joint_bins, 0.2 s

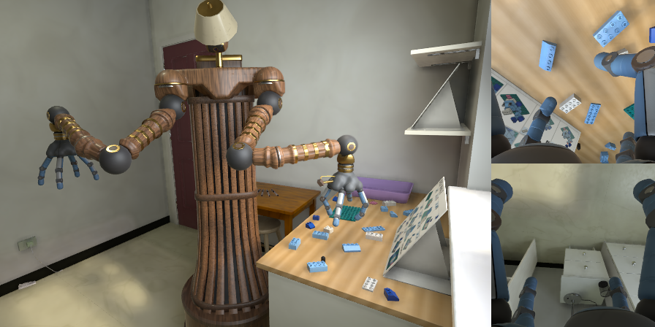R joints 17 65 75 123 -75 -115 -144, 230 -701 286, 0 0 -100, 98 17 0, 195, tips 0 -110 179, 109 0 179, 0 109 179, -109 0 179. L joints -33 64 100 123 -64 -97 -36, 471 466 131, -1 -1 -100, -57 -82 1, 85, tips 0 52 179, 146 0 158, 0 -52 179, -146 0 158. Torso joints 370. Base. Camera 1487 -11 566, -98 8 -20, 9 100 -4

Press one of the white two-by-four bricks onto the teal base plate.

128 128 128 128 128 128 128 255 128 128 128 128 128 128 128 128 128 128 128 128 152 121 126 112 135 131 120 111 128 128 128 128 128 128 128 128 128 128 128 128 127 128 128 128
